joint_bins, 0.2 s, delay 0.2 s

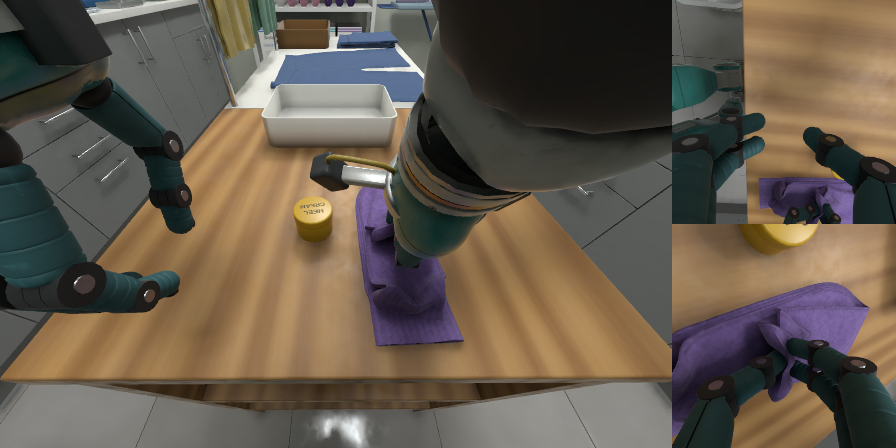R joints 79 37 -91 129 41 -97 122, 357 -77 36, 47 -10 -88, 87 -15 48, 0, tips 0 -5 145, 12 10 146, -12 10 147. L joints 123 51 -119 139 -93 49 107, 277 118 110, 1 -1 -100, 100 3 1, 33, tips 0 26 146, 12 -24 147, -12 -25 147. Torso joints 479. Base. Head 0 48. Camera 187 0 230, 67 0 -74, 0 -100 0

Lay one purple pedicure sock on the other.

129 131 136 131 143 129 125 55 128 113 130 128 139 129 128 140 129 128 128 128 128 128 128 128 68 128 128 128 128 128 128 128 128 128 128 128 128 128 128 128
